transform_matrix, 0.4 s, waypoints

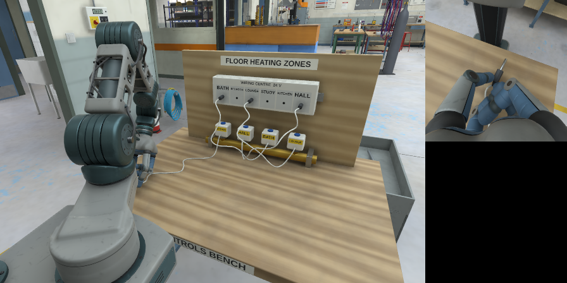R 377 179 35, -63 -13 -77, 32 86 -40, 4, tips 0 -19 160, -23 0 96, 0 4 150, 16 0 127. Base. Camera -157 -320 516, 83 34 -45, 37 -93 -3
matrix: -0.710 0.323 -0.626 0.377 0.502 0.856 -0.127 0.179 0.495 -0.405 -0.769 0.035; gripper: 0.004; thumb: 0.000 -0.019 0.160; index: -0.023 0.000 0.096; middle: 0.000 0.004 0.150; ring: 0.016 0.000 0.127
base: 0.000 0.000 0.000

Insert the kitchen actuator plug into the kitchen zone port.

matrix: -0.709 0.322 -0.628 0.386 0.501 0.856 -0.126 0.179 0.497 -0.404 -0.768 0.047; gripper: 0.001; thumb: 0.000 0.000 0.150; index: -0.024 0.000 0.098; middle: 0.000 -0.014 0.136; ring: 0.018 0.000 0.125
